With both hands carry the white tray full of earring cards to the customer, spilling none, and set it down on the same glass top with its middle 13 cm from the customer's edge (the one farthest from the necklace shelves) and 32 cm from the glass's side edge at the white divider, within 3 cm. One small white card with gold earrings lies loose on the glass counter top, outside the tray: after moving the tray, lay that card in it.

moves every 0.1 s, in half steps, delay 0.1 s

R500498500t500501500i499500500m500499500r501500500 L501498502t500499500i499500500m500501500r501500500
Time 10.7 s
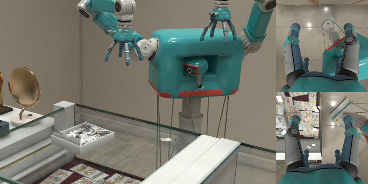C518 R484613716501600501597499524126t500427623i572500623m500572623r428500623e443566775 L581590720500600501403500475126t500573623i573500623m500427623r427500623e637551763

R487504486497502497500t500509500i491500500m500491500r509500500 L492514493494504507500t500491500i491500500m500509500r509500500
R468512464493504490500t500512500i488500500m500488500r512500500 L480542480483508516500t500488500i488500500m500512500r512500500
R455520444491506484500t500511499i489500499m500489499r511500499 L472560471477510521500t500489500i489500500m500511500r511500500
R445526431488506483500t500508499i490500499m500490499r510500499 L467564466476512524500t500492500i489500500m500511500r511500500
R441528428486506484500t500506500i489500500m500489500r511500500 L467566466475514527500t500494500i489500500m500511500r511500500
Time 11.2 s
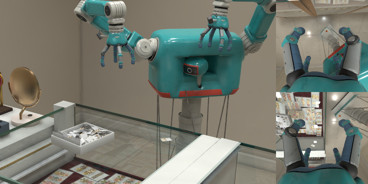C518 R475617705510599494597491521103t500441623i558500623m500558623r442500623e439572773 L575601714486598487403483484104t500559624i559500624m500441624r441500624e643553761

R441528428485508482500t500505500i488500500m500488500r512500500 L468566468475512527500t500495500i489500500m500511500r511500500
R440528426485508482500t500505500i488500500m500488500r512500500 L469566470475512527500t500495500i489500500m500511500r511500500
R440528426485508482500t500506500i488500500m500488500r512500500 L468566468475512527500t500494500i489500500m500511500r511500500e523526483
R440530426487508482500t500508500i488500500m500488500r512500500 L470566467475512527500t500492500i489500500m500511500r511500500e516526482
R440528426487508482500t500509500i488500500m500488500r512500500 L470566467474514525500t500491500i488500500m500512500r512500500
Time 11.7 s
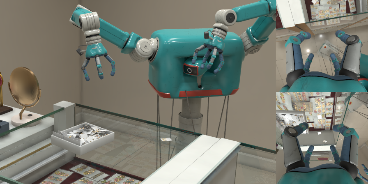C518 R459626684526595481596477516077t500450623i541500623m500541623r459500623e434581766 L566620705460586468409458502078t500550624i542500624m500458624r458500624e650561755

R440528426488506488500t500509500i488500500m500488500r512500500 L467566466474514525500t500491500i488500500m500512500r512500500
R440530426492504493500t500511500i495500500m500495500r505500500 L466568467475512527500t500491500i494500500m500506500r506500500
R449530435t500512500i495500500m500495500r505500500 L470558472478510523500t500488500i494500500m500506500r506500500
R459526448t500512500 L477546478482510519500t500493499i497500499m500503499r503500499e477516484
R466522458t500502500i493500499m500493499r507500499 L482538484485510516500i491500498m500509498r509500498e499540474
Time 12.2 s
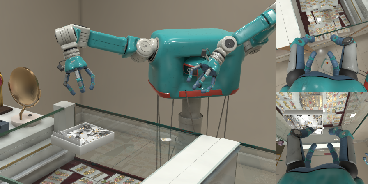C518 R445634666532591475595471514049t500467623i530500623m500530623r470500623e432599751 L557636696439567458421442521052t500534623i531500623m500469623r469500623e647567750

R469522459t500504499i488500497m500488497r512500497 L479540483485510516500t500495500i499500500m500501500r501500500
R465532452t500502500i498500500m500498500r502500500 L471548474480510520500t500496499i496500499m500504499r504500499
R463544451t500507499i496500499m500496499r504500499 L461552463476510524500t500493499i492500498m500508498r508500498
R472550462t500501500i506500501m500506501r494500501 L453552460472512526500t500499500i499500500m500500499r501500500
R482544480i505500501m500505501r495500501 L449546464472512526500i504500501m500496501r496500501
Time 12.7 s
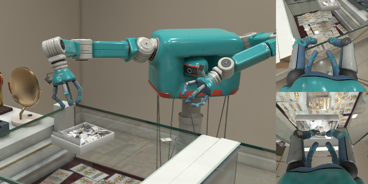C518 R437645654532591475595471515038t500473622i524500622m500524622r476500622e438610736 L548650689423546455437434540038t500528622i523500622m500477621r477500622e653603737

R489524496 L448540468476512524500e477650493
R496506502 L455530474480510520500e471622504
L474514486488504512500
hold
hold
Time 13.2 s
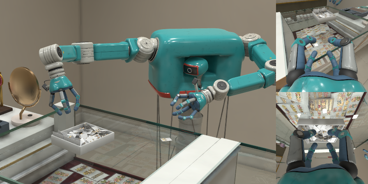C518 R435648653531591474595472514044t500471623i528500623m500528623r472500623e439611735 L538656683415527455450432553045t500530623i529500623m500471623r471500623e648628737

hold
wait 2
R499494503
L501496502
R501494502
R501496502 L499496503
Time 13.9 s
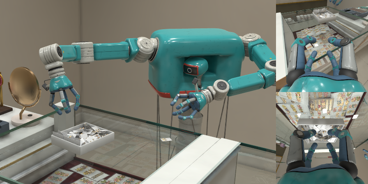C518 R435648653531591474595472514044t500471623i528500623m500528623r472500623e439611736 L538656683415527454450432553045t500530623i529500623m500471623r471500623e649628737

hold
L499496503
R500512500
R504536494
R505554491
R503558492
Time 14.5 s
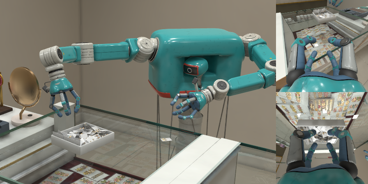C518 R436653652531591474595472514044t500471623i528500623m500528623r472500623e439614735 L538656683415527455450432553045t500530623i529500623m500471623r471500623e649628737

R504554494
R503546497499500498500
R501538497
R500528500500500500500
R501516502
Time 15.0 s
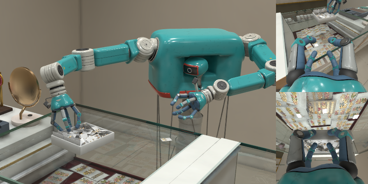C518 R436667651532591474595471514044t500471623i528500623m500528623r472500623e440619734 L538656683415527455450432553045t500530623i529500623m500471623r471500623e649628737

hold
hold
hold
hold
hold
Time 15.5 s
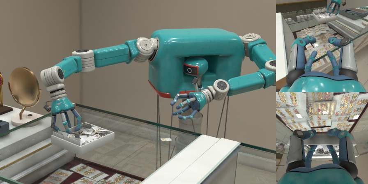C518 R437668651532591474595471514044t500471623i528500623m500528623r472500623e440620734 L538656683415527455450432553045t500530623i529500623m500471623r471500623e649628737

hold
hold
hold
hold
hold
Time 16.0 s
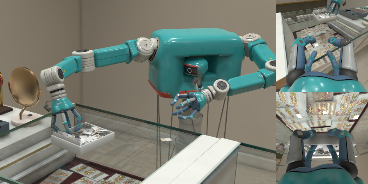C518 R437668651532591474595471514044t500471623i528500623m500528623r472500623e440620734 L538656683415527455450432553045t500530623i529500623m500471623r471500623e649628737

hold
hold
hold
hold
hold
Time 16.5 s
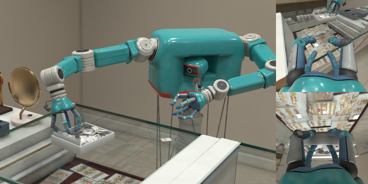C518 R437668651532591474595471514044t500471623i528500623m500528623r472500623e440620734 L538656683415527455450432553045t500530623i529500623m500471623r471500623e649628737

hold
hold
hold
hold
hold
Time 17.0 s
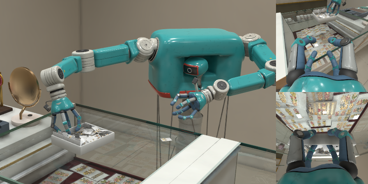C518 R437668651532591474595471514044t500471623i528500623m500528623r472500623e440620734 L538656683415527455450432553045t500530623i529500623m500471623r471500623e649628737

hold
hold
hold
hold
hold
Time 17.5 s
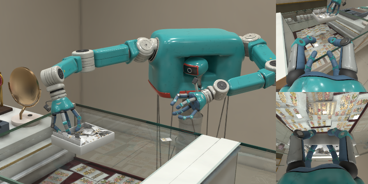C518 R437668651532591474595471514044t500471623i528500623m500528623r472500623e440620734 L538656683415527455450432553045t500530623i529500623m500471623r471500623e649628737

hold
hold
hold
hold
hold
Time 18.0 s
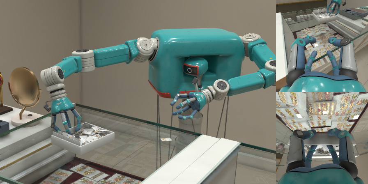C518 R437668651532591474595471514044t500471623i528500623m500528623r472500623e440620734 L538656683415527455450432553045t500530623i529500623m500471623r471500623e649628737

hold
hold
hold
hold
hold
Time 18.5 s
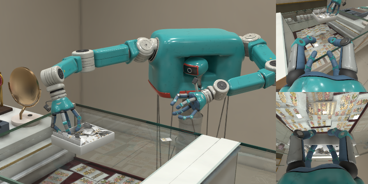C518 R437668651532591474595471514044t500471623i528500623m500528623r472500623e440620734 L538656683415527455450432553045t500530623i529500623m500471623r471500623e649628737

hold
hold
hold
hold
hold
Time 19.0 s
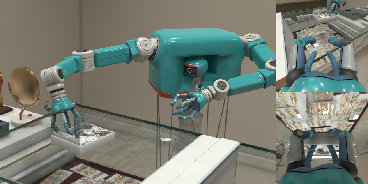C518 R437668651532591474595471514044t500471623i528500623m500528623r472500623e440620734 L538656683415527455450432553045t500530623i529500623m500471623r471500623e649628737

hold
hold
hold
hold
hold
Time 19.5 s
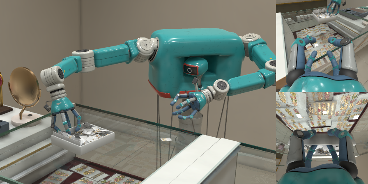C518 R437668651532591474595471514044t500471623i528500623m500528623r472500623e440620734 L538656683415527455450432553045t500530623i529500623m500471623r471500623e649628737

hold
hold
hold
hold
hold
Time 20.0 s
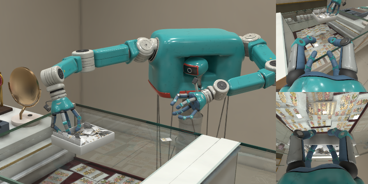C518 R437668651532591474595471514044t500471623i528500623m500528623r472500623e440620734 L538656683415527455450432553045t500530623i529500623m500471623r471500623e649628737

hold
hold
hold
hold
hold
hold
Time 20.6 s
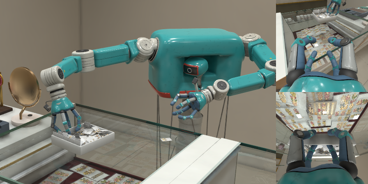C518 R437668651532591474595471514044t500471623i528500623m500528623r472500623e440620734 L538656683415527455450432553045t500530623i529500623m500471623r471500623e649628737

hold
hold
hold
hold
hold
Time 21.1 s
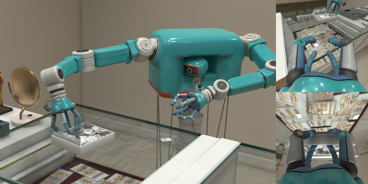C518 R437668651532591474595471514044t500471623i528500623m500528623r472500623e440620734 L538656683415527455450432553045t500530623i529500623m500471623r471500623e649628737

hold
hold
hold
hold
hold
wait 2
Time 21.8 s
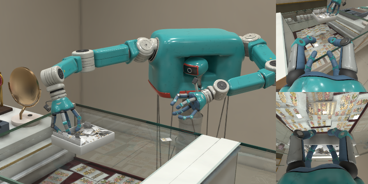C518 R437668651532591474595471514044t500471623i528500623m500528623r472500623e440620734 L538656683415527455450432553045t500530623i529500623m500471623r471500623e649628737

hold
hold
hold
hold
hold
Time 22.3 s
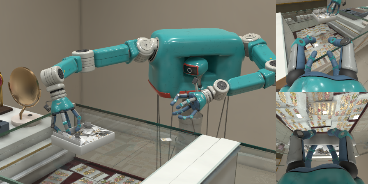C518 R437668651532591474595471514044t500471623i528500623m500528623r472500623e440620734 L538656683415527455450432553045t500530623i529500623m500471623r471500623e649628737

hold
hold
hold
hold
hold
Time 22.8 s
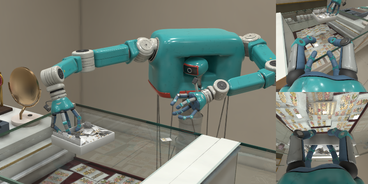C518 R437668651532591474595471514044t500471623i528500623m500528623r472500623e440620734 L538656683415527455450432553045t500530623i529500623m500471623r471500623e649628737

hold
hold
hold
hold
hold
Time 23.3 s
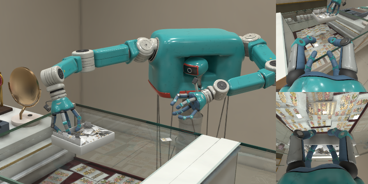C518 R437668651532591474595471514044t500471623i528500623m500528623r472500623e440620734 L538656683415527455450432553045t500530623i529500623m500471623r471500623e649628737

hold
hold
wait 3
Rt500504500i495500500m500495500r505500500
R498498501
Ri495500500m500495500r505500500
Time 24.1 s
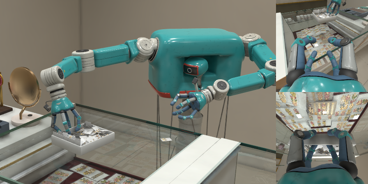C518 R436668651532591474595471514038t500474623i525500623m500525623r475500623e440620734 L538656683415527455450432553045t500530623i529500623m500471623r471500623e649628737

Rt500504501i495500500m500495500r505500500
Ri495500500m500495500r505500500
Rt500504500i495500500m500495500r505500500
Rt500506500i495500500m500495500r505500500
Rt500506500i495500500m500495500r505500500
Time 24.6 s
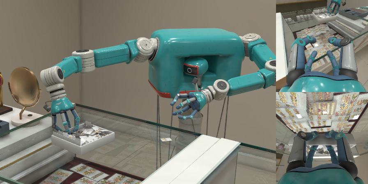C518 R436668651532591474595471514026t500480623i519500623m500519623r481500623e440620734 L538656683415527455450432553045t500530623i529500623m500471623r471500623e649628737

Rt500505500i495500500m500500499r505500500
Rt500506500i495500500m500501500r501500500
Rt500505500i495500500
Rt500505500i494500500
Rt500506500i494500500
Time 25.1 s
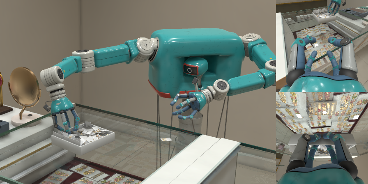C518 R436668651532591474595471514018t500488623i512500624m500519623r483500624e440620734 L538656683415527455450432553045t500530623i529500623m500471623r471500623e649628737

Rt500506500i498500500
Rt500503500i497500499m500498500r502500500
Rt500507495i488500493m500488495r513500494
Rt500510492i482500489m500482491r519500490
Rt500511493i481500488m500483491r519500489
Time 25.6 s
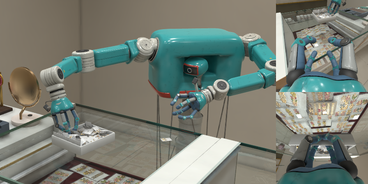C518 R436668651532591475595471514009t500494622i509500623m500516623r485500623e440620734 L538656683415527455450432553045t500530623i529500623m500471623r471500623e649628737

Rt500511493i478500485m500481489r522500487
Rt500513492i475500482m500478487r525500484
hold
hold
R501498502m500479487
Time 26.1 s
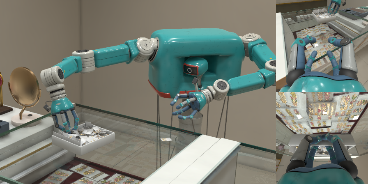C518 R436668651531592475595471514008t500494622i508500623m500515622r486500623e440620734 L538656683415527455450432553045t500530623i529500623m500471623r471500623e649628737

hold
hold
hold
R505498502
R513498505499498498500
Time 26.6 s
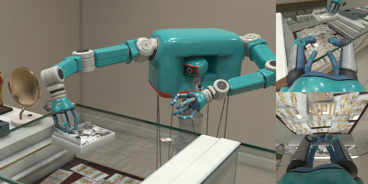C518 R437668651531592475595472514008t500494622i508500623m500515622r486500623e440620734 L538656683415527455450432553045t500530623i529500623m500471623r471500623e649628737

R524498509499494498500t500513491i474500480m500477486r526500483
R532498512499492498500t500515490i471500477m500474483r528500480
R540498515497492499500t500517488i469500474m500472480r531500477
R545498517497490499500t500518487i468500472m500471478r532500475
R553498520499488498500
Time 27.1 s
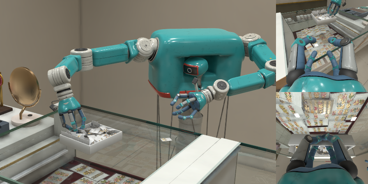C518 R445668654532592477594472521008t500494621i508500623m500515622r486500623e437619738 L538656683415527455450432553045t500530623i529500623m500471623r471500623e649628737

R560498521499488498500
R564498521498486496500
R570498523498484496500
R571498525499486498500
R570498523499486498500
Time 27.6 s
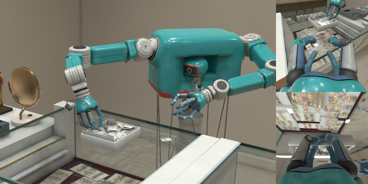C518 R463668660535592482590472532007t500494621i508500623m500515622r486500623e435617742 L538656683415527455450432553045t500530623i529500623m500471623r471500623e649628737

R564498521498486496500t500515490i471500476m501474482r529500479
R559498519498488496500t500513491i473500479m501477484r526500481
R549498517499490498500t500511493i476500482m501479487r524500484
R543498513499490498500t500512492i474500480m501477485r525500482
R536498512498492496500t500514491i471500477m501475483r528500480
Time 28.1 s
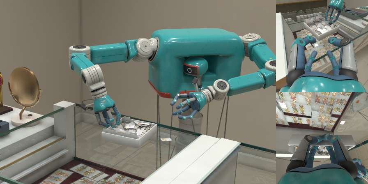C518 R478668664537592486587472542008t500494621i508500623m500515622r486500623e435617741 L538656683415527455450432553045t500530623i529500623m500471623r471500623e649628737

R531498510498494496500t500516489i469500473m501472480r531500476
R521498508t500517488i468500472m501471478r532500475
Rm501471478
Rm501471478
hold
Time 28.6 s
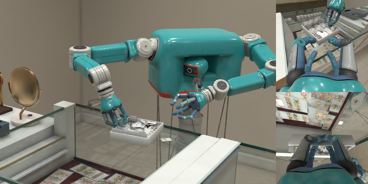C518 R482668666537592486585472544007t500494621i508500623m500515622r486500623e435618741 L538656683415527455450432553045t500530623i529500623m500471623r471500623e649628737

hold
hold
Le502514504
Rt500514491i470500476m501474482r529500478 Le501530506
Rt500510494i475499482m501479487r524500484 Le501536508
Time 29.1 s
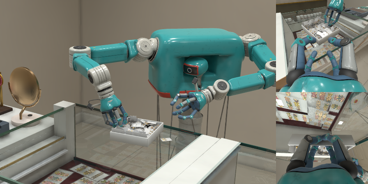C518 R482668666538592486585472544007t500494621i508500623m500515622r486500623e435618741 L538655683415527455450432553045t500530623i529500623m500471623r471500623e649631738

Rt500511493i474499480m501478485r526500482 Le500538509
Rt500513492i471499477m501474483r529500479 Le497544512
Rt500515490i469499473m501472480r531500476 Le494550516
Rt500510494i475499481m501479486r525499483 Le489556518
Ri475499481m501479486 L498500501e485556520
